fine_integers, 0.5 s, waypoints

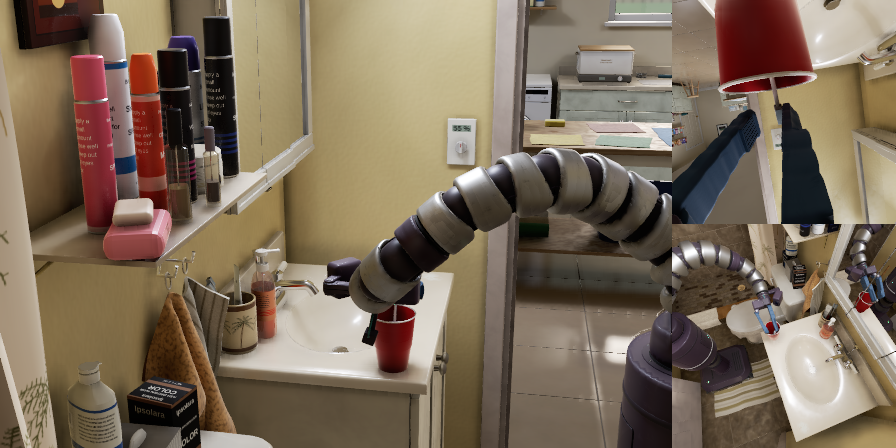R 588 -204 162, 1 -94 -34, 100 1 0, 34. Camera 341 1406 800, 21 -93 -29, -98 -22 -2
58839,-20425,16156,14494,14702,-10213,3422

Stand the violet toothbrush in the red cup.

59021,-16416,18605,14489,14718,-10230,5218
